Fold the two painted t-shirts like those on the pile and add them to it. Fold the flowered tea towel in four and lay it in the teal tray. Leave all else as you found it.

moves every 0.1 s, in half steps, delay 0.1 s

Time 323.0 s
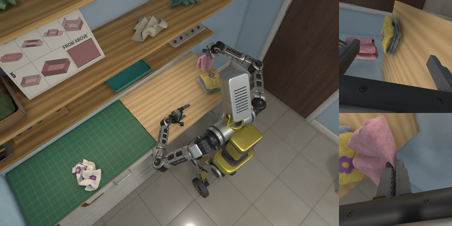C560 R568816571476583551464444575004e641784506 L524844456572531563477595480110e478828350

hold
hold
hold
hold
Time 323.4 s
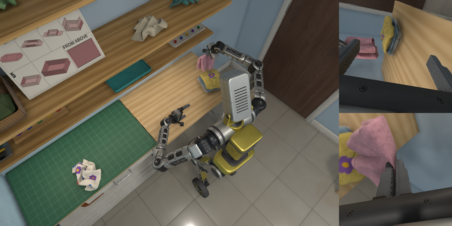C560 R568816571476583551464444575004e641784506 L524844456572531563477595480110e478828350

hold
R494516513506500503500
R487532528511500506500
R486542536513500506500e496514501 L500500500
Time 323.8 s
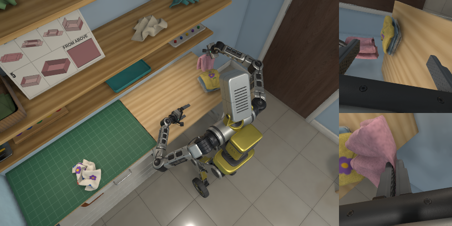C560 R567817572476582552465443574004e641785506 L524844456572531563477595480110e478828350

R487540532513500506500
R493542517511500506500
R500546500509500506500
R509532483
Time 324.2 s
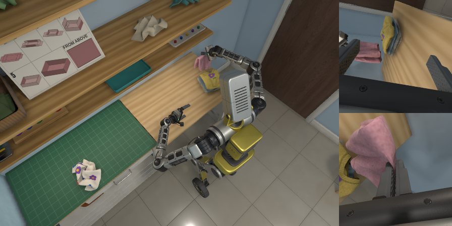C560 R565827578473576559468435569004e640789506 L524844456572531563477595480110e478828350

R515514472504500501500
R516506466504500501500
R516506464
R518506466502500502500
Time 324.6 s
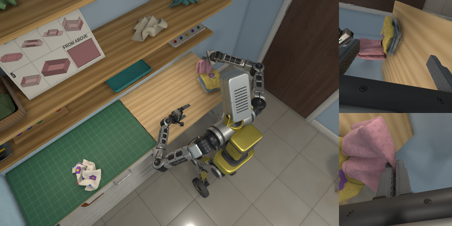C560 R567831573471573562469432566004e647791505 L524844456572531563477595480110e478828350

R518506466
R516508466502500500500
R514512466504500501500
R516514466
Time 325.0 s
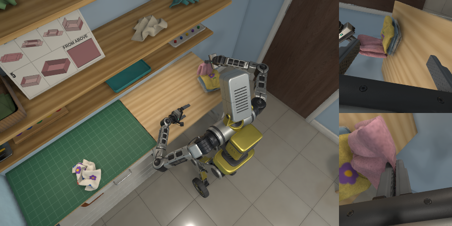C560 R571833565470572563470430565004e654792504 L524844456572531563477595480110e478828350

R518512466504500501500
R516512464
R515512468502500502500
R509508481
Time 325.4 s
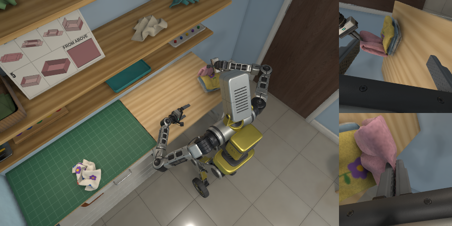C560 R574836557470570565470429563004e660793501 L524844456572531563477595480110e478828350

hold
hold
hold
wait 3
R506510487502500500500
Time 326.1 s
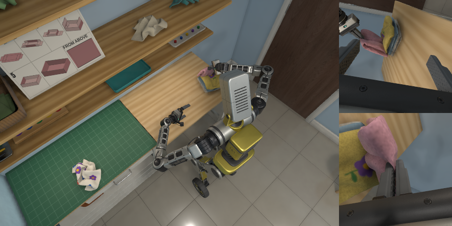C560 R575837555470570565471428563004e662794501 L524844456572531563477595480110e478828350

R512520474
R515526468502500500500
R515526470
R515526470502500500500
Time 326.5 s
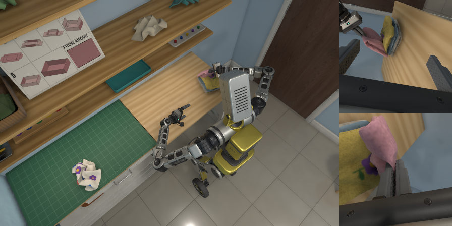C560 R577840551469569566471428562004e665795499 L524844456572531563477595480110e478828350

R515528470
R515532470
R515538468
R515540468
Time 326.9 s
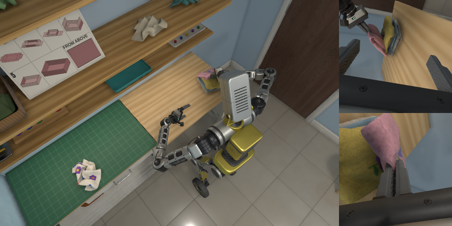C560 R581846544469568566471427562004e668797497 L524844456572531563477595480110e478828350

R513538470
R512536474
R512532478
R509530479
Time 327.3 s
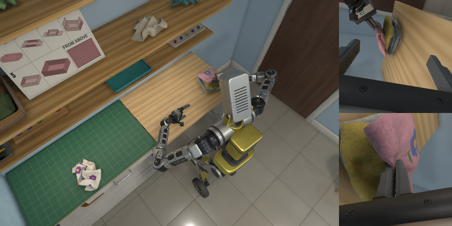C560 R584855537469568566471427562004e671799496 L524844456572531563477595480110e478828350

R507528481e504502499
R506518489e500498500
hold
hold
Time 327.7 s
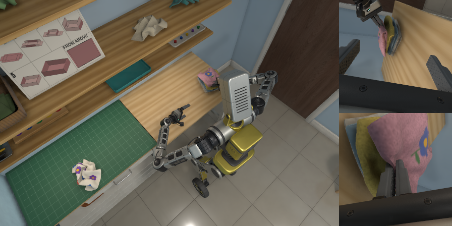C560 R586860534469568566471427562004e671800495 L524844456572531563477595480110e478828350

hold
hold
R501508496
R503516492500500500510
R504514490500500500507
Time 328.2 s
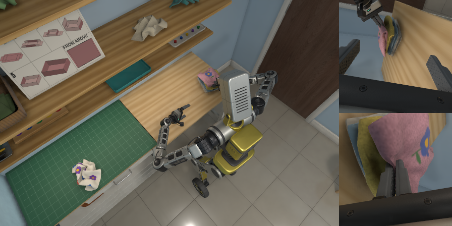C560 R586861533469568566471427562004e671800495 L524844456572531563477595480110e478828350

R503504492500500500510
R503500494
R503498496500500500514
R503498496
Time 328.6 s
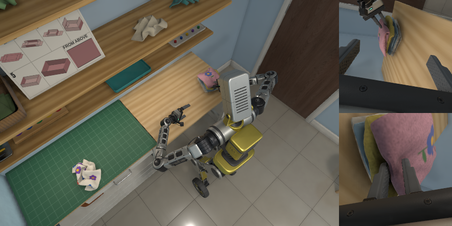C560 R586862532469568566471427562033e671801495 L524844456572531563477595480110e478828350

R503498494
R509498483
R515498470500500500504
R516498464
